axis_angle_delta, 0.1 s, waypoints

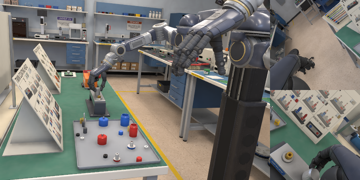R 478 -390 968, 0 0 -100, 98 22 0, 22, tips 14 27 124, 24 64 125, 6 64 125, -10 42 56, -22 41 51. L 361 380 1226, 0 0 -100, -100 0 0, 96, tips 15 12 123, 21 -106 124, 4 -106 125, -13 -107 122, -28 -104 102. Base. Camera 664 867 1314, -29 -92 -26, -96 28 8

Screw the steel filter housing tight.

right position: 0.0 0.0 0.0; rotation: 0.00 0.00 -1.00 25.6; gripper: 0.7; thumb: 0.2 1.5 -0.4; index: -0.1 -0.8 -0.2; middle: 0.0 -0.5 -0.2; ring: 0.0 -0.1 0.0; little: 0.1 -0.1 0.1
left position: 0.0 0.0 0.0; rotation: 0.60 -0.66 -0.45 0.4
base: 0.1 -0.1 0.0
